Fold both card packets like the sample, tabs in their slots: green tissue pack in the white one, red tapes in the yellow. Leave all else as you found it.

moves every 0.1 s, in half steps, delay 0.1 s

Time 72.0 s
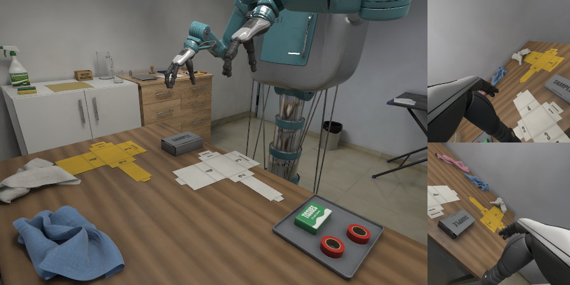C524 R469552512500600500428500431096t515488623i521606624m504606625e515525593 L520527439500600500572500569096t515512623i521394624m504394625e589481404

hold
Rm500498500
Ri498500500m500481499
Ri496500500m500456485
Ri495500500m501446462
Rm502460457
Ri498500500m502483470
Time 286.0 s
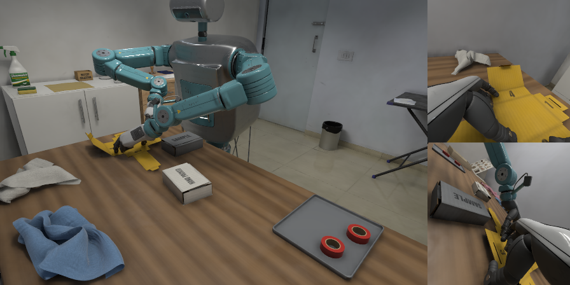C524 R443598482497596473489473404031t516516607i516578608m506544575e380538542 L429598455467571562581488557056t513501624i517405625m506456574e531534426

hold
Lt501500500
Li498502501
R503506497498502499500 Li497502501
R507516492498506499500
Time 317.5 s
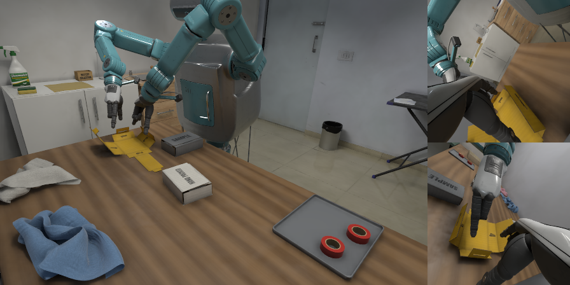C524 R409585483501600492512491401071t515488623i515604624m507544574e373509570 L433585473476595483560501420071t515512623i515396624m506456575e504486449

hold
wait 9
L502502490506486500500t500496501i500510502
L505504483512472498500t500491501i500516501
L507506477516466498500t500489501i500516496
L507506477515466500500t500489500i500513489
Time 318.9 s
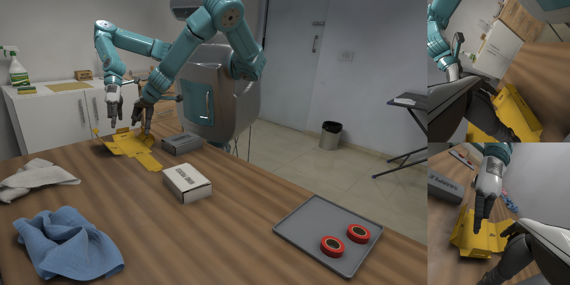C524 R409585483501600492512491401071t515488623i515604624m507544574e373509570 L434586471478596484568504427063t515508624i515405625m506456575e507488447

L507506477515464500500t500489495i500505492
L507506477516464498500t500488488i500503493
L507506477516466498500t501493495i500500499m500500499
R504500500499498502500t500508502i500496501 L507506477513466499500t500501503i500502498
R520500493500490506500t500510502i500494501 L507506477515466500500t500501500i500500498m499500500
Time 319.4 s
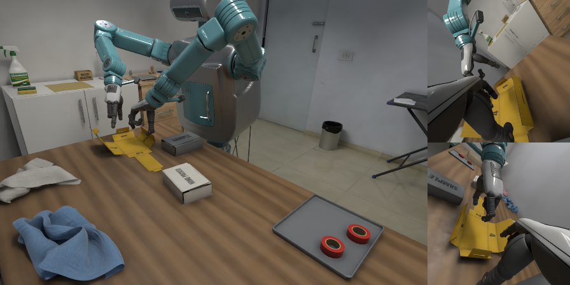C524 R409585483501600491512491401071t515488623i515604624m507544574e373509570 L436587465483598492588511453037t516489616i515418614m506456574e515496438

R536500486497480512500t500509501i500495500 L507506477515466500500t500498495i499500500m500500501
R543500483499474514500t500505500i500500499 L508506475515466500500t499499497m500500499
R545500483498474516500t500504500 L507506477515466500500t499500499i500501500
R545500483498474516500i500504498 L507506477515466500500t499499498i501500500m501500500
R543500483499474514500i500504498 L507506477516466498500t500500499i501500500m501500500
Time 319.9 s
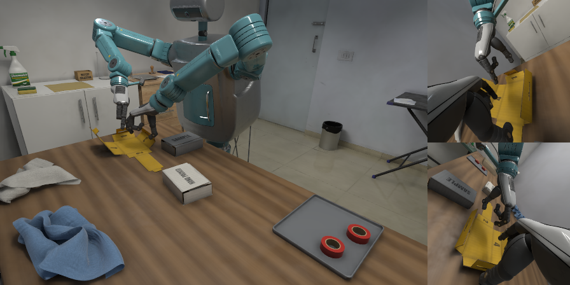C524 R417584479492599490529492405055t515499624i515593627m507544574e376508562 L438589460485599501598515485038t515490616i515418614m506456573e525507431

R543500483499474514500i500504498 L507506477516466498500m500500499e521524491
R543500483496474516500t500502500i500506499 L507506477513466499500i500501499
R543500485496472516500t500507501i500501500m500500499e528482457 L507506477513466499500
R540504486499474514500t500498500i500503499m500500501 L507506477515466500500t500499500
R533526487500480511500i500502499 L509506478515466500500t500499499m500500502
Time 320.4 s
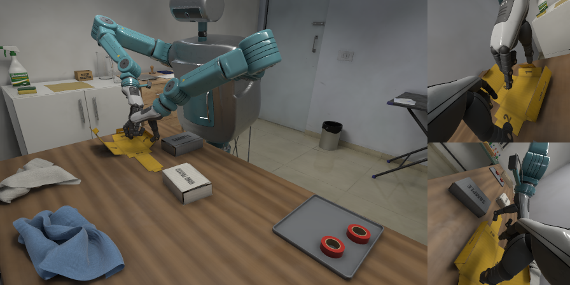C524 R428585475481597484552496415052t515503625i515595627m507544574e381504550 L440591454485598510598513518038t515490615i516419613m506456572e531514428

R523544492500488506500i500503498 L509508478516466498500m500500501
R510534495499494504500i500504498 L507508477516466498500t500500498i500499500m500500501
R504512500i500504498 L507506477515466500500t500500498m500500501
Ri500504498 L509504478513466499500t500499498
Rt500503500i500505499m500500499 L508506480513468499500e507508498
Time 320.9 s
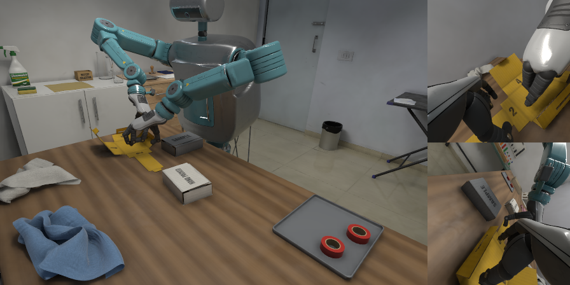C524 R433591473477596481561499421054t515499625i515593627m507544575e383508544 L442592448481596519587507549037t515489613i516419613m506457574e536521427

Rt500499500i500507498 L505504487509480499500
Ri500503499
Ri500501499 L500500500
Ri500502499
Ri500504498m500500501
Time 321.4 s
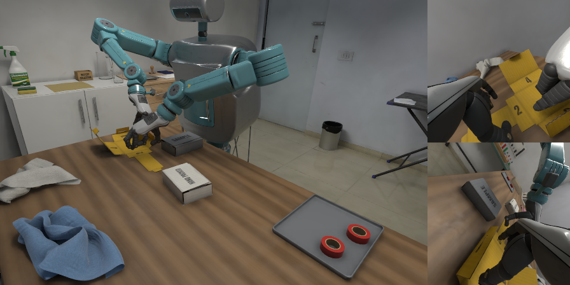C524 R433591473477596481561499421055t515498625i515593627m507544574e383508544 L443593445478595523579503562036t515488612i516418613m506457574e537522427

Ri500504498
Rt500501500i500507498
Rt500508501i500501500m500500498
Rt500514501i500494501m500500497
Rt500515501i500490502m500500497
Rt500493499i500509498m499500500
R500506500i500509497m500500502
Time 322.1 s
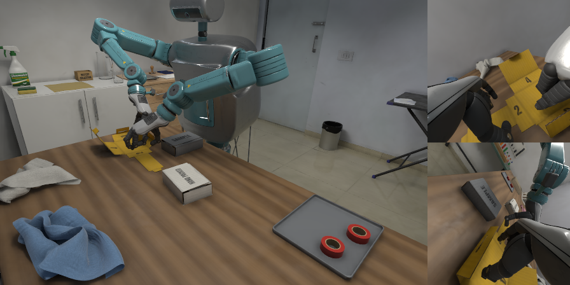C524 R433591473477596481561499421041t515510626i515588628m507544572e383508544 L443593445479595522579503562036t515488612i516418613m506457574e537522427

R498528499
R496548499 L500506500
R498548499501500498500m500500501 L500528500
R501534498i500504498 L500544500
R501516498i500505498 L502532501
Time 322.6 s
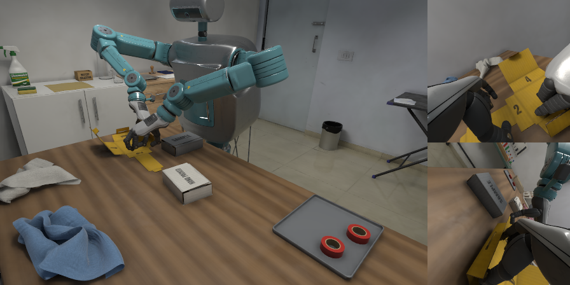C524 R433599473478596482561499421055t515499625i515593627m507544574e382516542 L443595445479595522579503562036t515488612i516418613m506457574e537523426

Rt501503500i500508498m500500499
R496514500
hold
Ri500504499m500500499
R496512500
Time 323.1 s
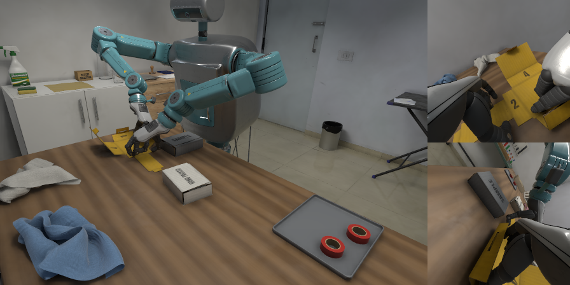C524 R433599473477596482561500421059t513497624i515597626m507544573e382516541 L443599446479595522579503561036t515488612i516418613m506457574e536527426

hold
L497502497
hold
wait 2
L500504500501500498500
L500508500
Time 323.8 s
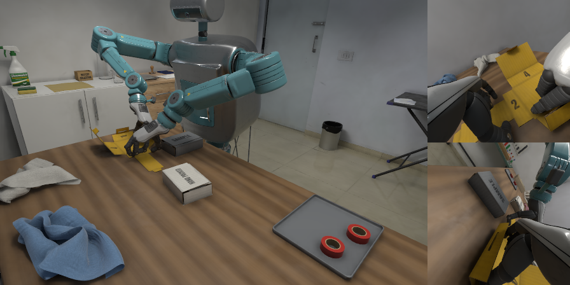C524 R433599473477596482561500421059t513497624i514599626m507544573e382516541 L443600445479595522579503561036t515488612i516418613m506457574e536527426

L498514499
L498516499502498501500
L498512499
hold
hold
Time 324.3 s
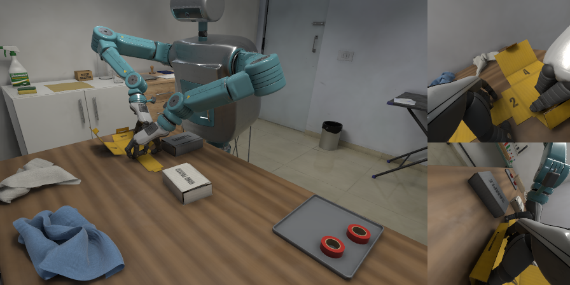C524 R433599473477596482561500421059t513497624i514599626m507544573e382516541 L443602445479595523578502562036t515488612i516418613m506457574e535528426

L499506497501500498500
L499508497501502496500t500498497i500503496
L498510499t500496495i500505495
L498510499t500496496
L497508501t501496497i501504498
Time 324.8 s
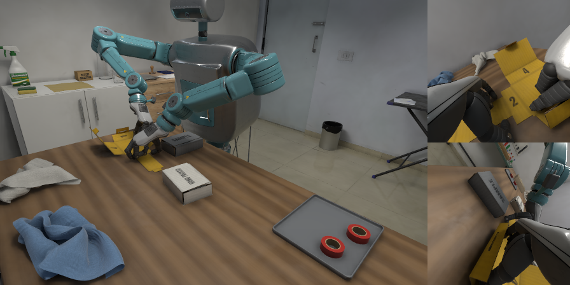C524 R433599473477596482561500421059t513497624i514599626m507544573e382516541 L443603445481595524579500561032t516486609i516422609m506457574e535528426

Lt501495499i500499500
Lt501495499
Lt499500500i500501500
Lt500498500i501505499m500500499
Lt500494499i501509498m500500497
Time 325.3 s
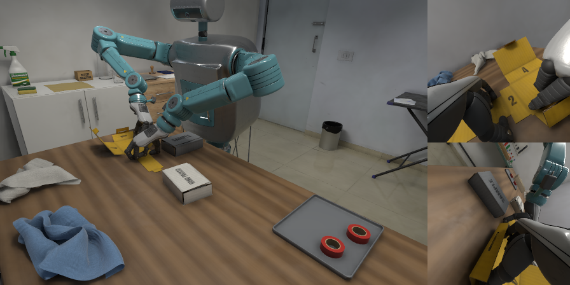C524 R433599473477596482561500421059t513497624i514599626m507544573e382516541 L443603446480595524579501561027t516482606i516422608m506456574e534529426

Lt501492498i502510497
Lm500500497
Lt500491498m500500497
L500500500498500499500m500500497
L501494496495500496500m500500497
L499486497488500491500e482472502
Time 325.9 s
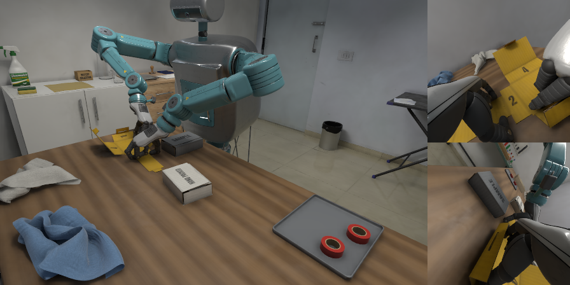C524 R433599473477596482561500421059t513497624i515599626m507544573e382516541 L443603446481595523579501562027t517481607i517423608m506456569e534528426

L496476500482500486500m500500497
L494474504479500483500
L493476506481500484500m500500497
L493480508484500487500
L491482507484500487500
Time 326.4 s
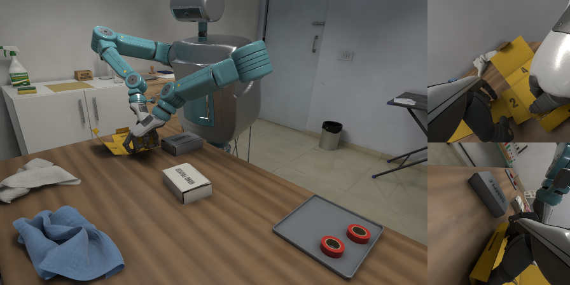C524 R433599473477596482561500421059t513497624i515600626m507544573e382516541 L442598446493599508579501561027t517482607i517423608m506456565e526520427

L490482509484500487500m500499498
L489484511484500487500
L489486513484500487500e451472520
L486488514485500488500e451474521
L489490511488500491500t500496499i500505499
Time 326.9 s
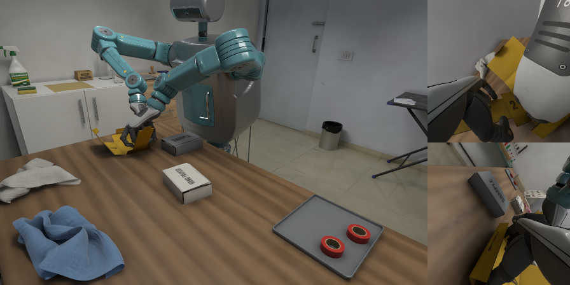C524 R433599473477596483561500421060t513497624i514600625m507544573e382516541 L440594449505600493579501561028t517481607i517423608m506455563e514514431

Lt501500500i500501500
L497500501t500501500i500499500
Lt499502501i500498501
Lt499505503i499495504m500501503
Lt499508508i499493508m500501506
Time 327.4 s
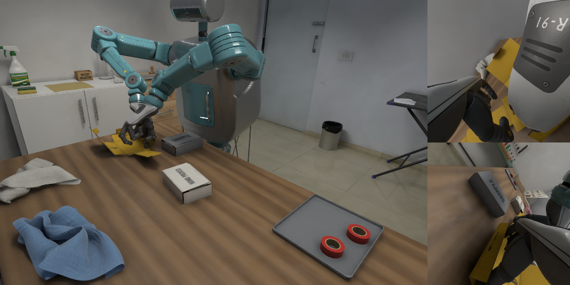C524 R433599473477596482561500421060t513497624i514600625m507544573e382516541 L439593450508599489579501561030t516483608i517421609m506455563e510512433

Li499496506m500500507
Li499498503m500500506
Li500500501m500500505
Lm500500504
L506488490
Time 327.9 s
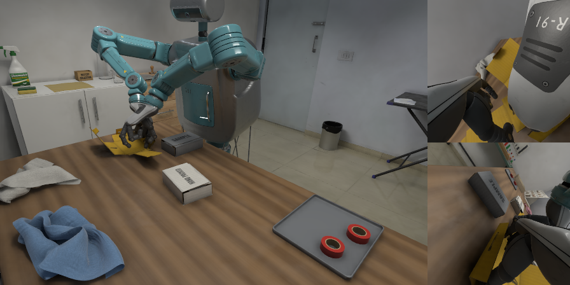C524 R433599473477596482561500421060t513497624i514600625m507544573e382516541 L439593450508599489579501561040t516490615i515416616m506456572e510512433

L519466473
L528450462m500500501
L532444457
L525456465e552472499
L511480483
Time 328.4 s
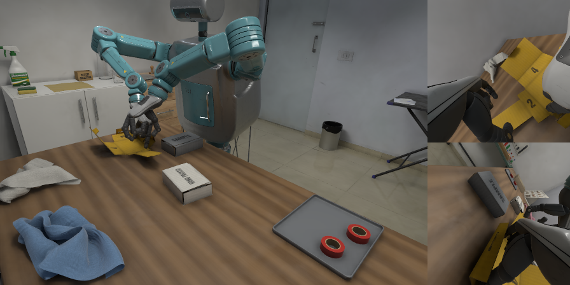C524 R433599473477596482561500421060t513497624i514600625m507544573e382516541 L446582442507599489579501561040t516490615i515416616m506456574e521507432

hold
L498502499499500497500
hold
hold
L503500493503514503500t500498496i500503496
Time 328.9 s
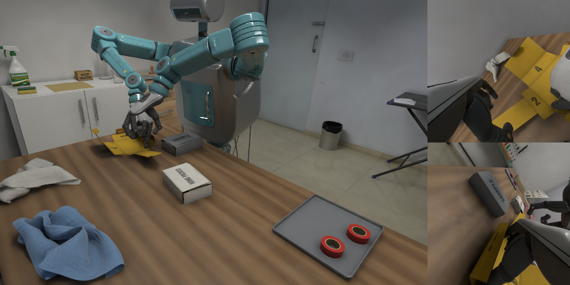C524 R433599473477596482561500421060t513497624i514600625m507544573e382516541 L446581441508599489579501561040t516490615i515416616m506456574e523505432

L508500486503528508500t501492491i501508491
L512502481503536510500t501488492i501511492
L512504481503536508500t501493497i500502499
Rt502503501 L511502483505536509500t500497498i500503498m500500499
L511500483505534509500t500500499i500503499m499500500
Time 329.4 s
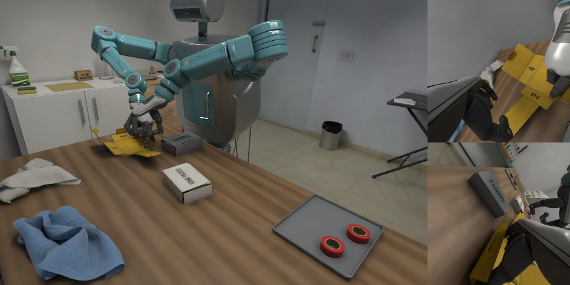C524 R433599473477596482561500421060t513497624i514600625m507544573e382516541 L449581437499600490592504538025t516480607i516424609m506456574e535508430

L511500483505534509500t500498499i500502499m499500500e553526497
R496512500 L509502482505536509500t500497500i500503500m500500501e548532497
L510502480503536508500t500499499i500503499m501500500e539534498
L512502481503534508500t500501500i500502500
L511502483503534508500t501500500i500501500
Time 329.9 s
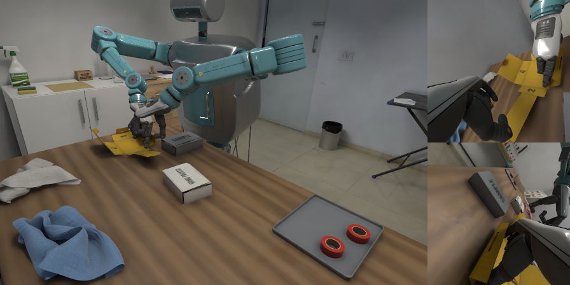C524 R433599473477596482561500421060t513497624i514600625m507544573e382516541 L451581433489599496599511508020t516478606i517429607m506456574e549515429

L510502480503536508500t501496499i501504499m500500498
L508502480503536508500t500499500i500501500m499500500
L509502482505536509500i500499500m500500501
L511502483505536509500t500501501m500500501
L509502482503536510500
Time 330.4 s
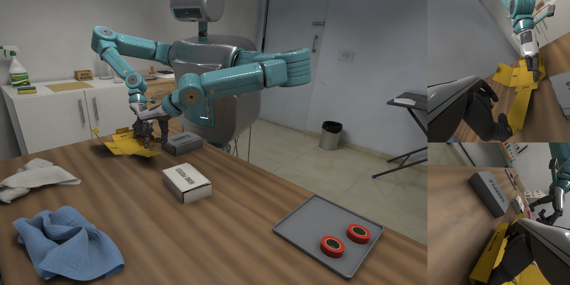C524 R433599473477596482561500421060t513497624i514600625m507544573e382516541 L454581429482598505596519477019t517477606i517430607m506456574e554523429

L508504484503536510500
L508506486503536508500
L505506487503536508500
L505514487503534508500t500502500i500498501e471518493
L505542487502524505500e474522496
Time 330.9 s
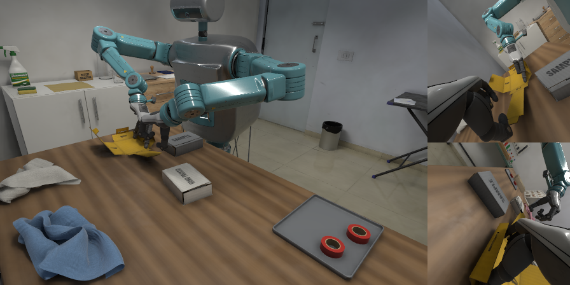C524 R433599473477596482561500421060t513497624i514600625m507544573e382516541 L456582425477596515582527449019t517477607i517430607m506456574e551532428

L504570489501512503500e481532499
L503572493i500499500e487532499
L501560498e492526499
L498550499500500500500
L498544499
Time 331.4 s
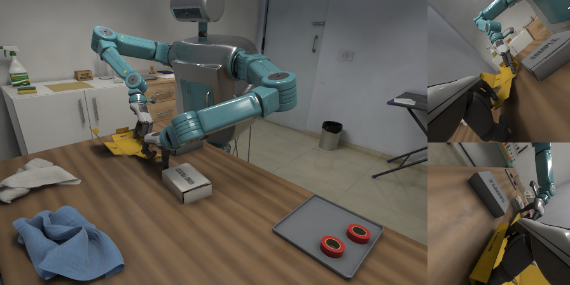C524 R433599473477596483561500421060t513497624i514600625m507544573e382516541 L457597424476595518576530443022t517479607i517427608m506456574e547539427

L494528504
L492512510e499514502
L493504508
hold
hold
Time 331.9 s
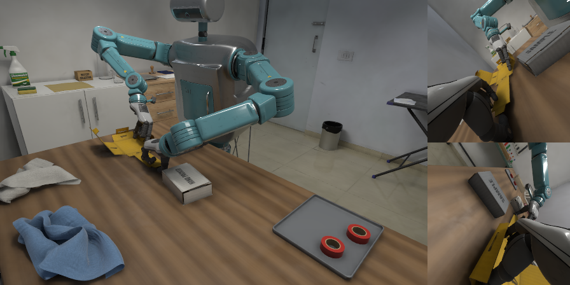C524 R433599473477596482561500421060t513497624i514600625m507544573e382516541 L456601425476596518576530443022t517479607i517427608m506456574e545543427

L496504505499500497500
L492504510496500494500t499499499
L493506508489500485500
L494508504484500476500
L495508502481500473500i499500500
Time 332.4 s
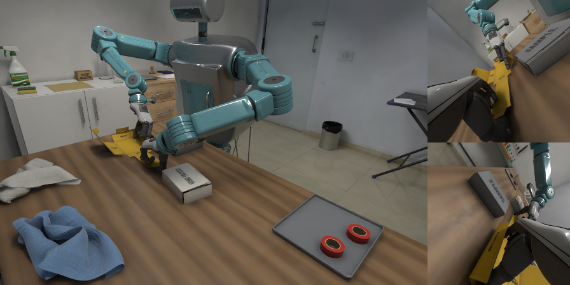C524 R433599473477596482561500421060t513497624i514600625m507544573e382516541 L455602426484598512578520441022t516479606i517428608m506456574e544541427

L495508502481500473500
L495504502483500478500
L494498504487500484500t501500500
L493498508492500488500
L492498510493500491500
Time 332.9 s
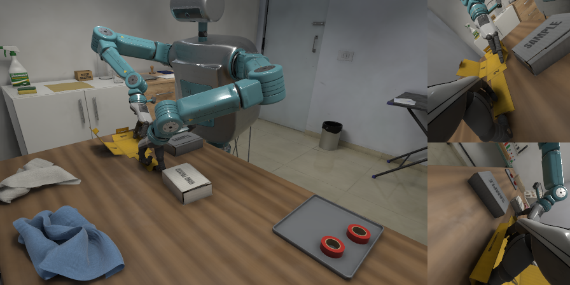C524 R433599473477596482561500421060t513497624i514600625m507544573e382516541 L455603427503600498580496440022t516479606i517428607m506456574e537534426

L492500510494500493500i499498501
L490500509
L490502509502500501500t500499500e491494501
L492504510505500504500
L493504506507500509500
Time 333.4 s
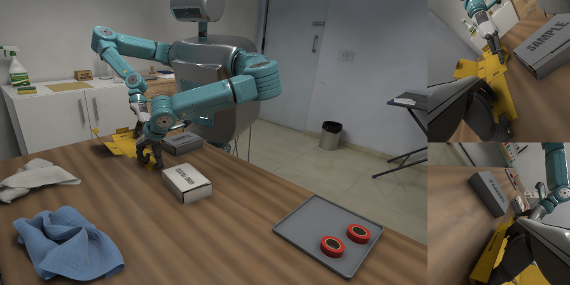C524 R433599473477596482561500421060t513497624i514600625m507544573e382516541 L453603429506600495580492440022t517479606i516427608m506456574e534532426

L496506505508500512500
L497506501510500513500
L498506499509500510500
L498506499506500507500
L498504499502500501500i500501499
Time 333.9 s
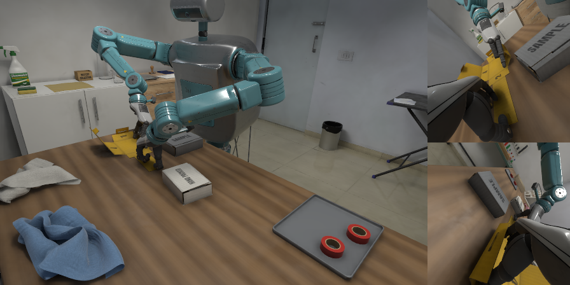C524 R433599473477596482561500421060t513497624i514600625m507544573e382516541 L452603430497600503580504440022t517478606i516427608m506456574e537535426

L502498494492500488500
L505488487485500479500t500503501i500498500
L505478476493500491500t500504501
L502478468508500512500t500503500
L500488472518500524500t499504500i499496499
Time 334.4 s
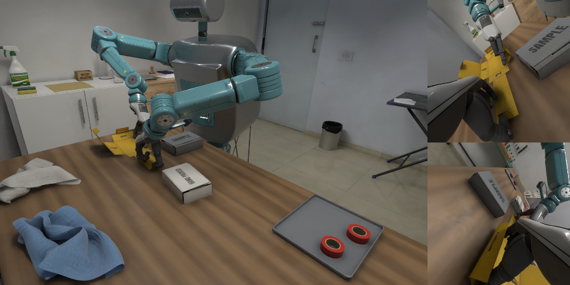C524 R433599473477596482561500421059t513497624i514600625m507544573e382516541 L453600427503600498580496440026t517481607i516425608m506456574e535532426

L498496484521500528500
Ri501500500 L494500489521500528500i500498500e518534503
L494502489520500525500e511530504
L497502492512500518500
hold
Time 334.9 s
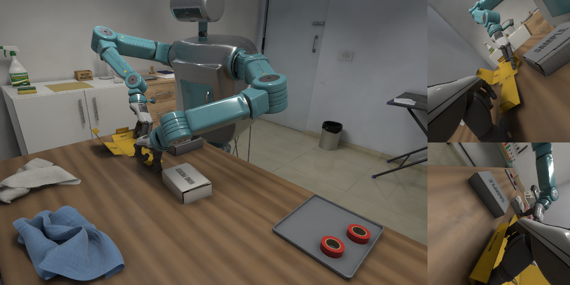C524 R433599473477596482561500421060t513497624i515600625m507544573e382516541 L452598424480597516577526442030t516484607i516422608m506456574e540540426

L498502499
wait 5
L500502500
hold
hold
hold
L491510507
